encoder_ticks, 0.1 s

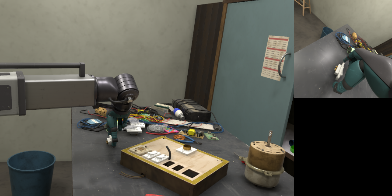R joints 33 92 156 36 -84 -81, 652 -264 783, 3 -2 -100, 70 72 0, 45, tips 15 4 122, 15 93 122, 6 36 87, -8 31 79, -18 33 70. Torso joints 457. Camera -120 -817 1158, 85 48 -23, 51 -86 10
2428,3099,156,2460,1094,1126,45,15,4,122,15,93,122,6,36,87,-8,31,79,-18,33,70,457

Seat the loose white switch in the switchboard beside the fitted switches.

2428,3098,157,2460,1095,1125,32,15,14,122,15,83,123,6,36,87,-8,31,78,-18,32,70,457
